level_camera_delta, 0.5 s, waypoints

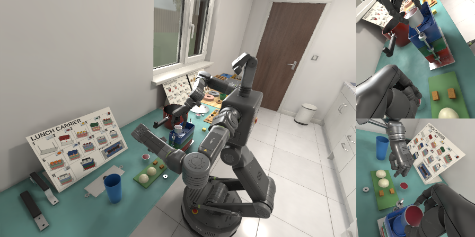R 49 553 823, 3 98 -21, -99 0 -17, 26, tips 15 18 124, 15 74 125, 6 45 62, -10 42 56, -22 42 51. L -89 641 689, 0 100 0, -23 0 -97, 0, tips 21 -44 80, 18 -48 125, 6 -44 75, -10 -40 66, -22 -39 60. Base. Camera 764, 4 51 86, 100 -9 0

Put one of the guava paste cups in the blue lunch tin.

R502533499500500500485t501515497i501484497m500500500r500500500l500500500 L500500500t500500500i500500500m500501500r500500500l500500500 B500500500
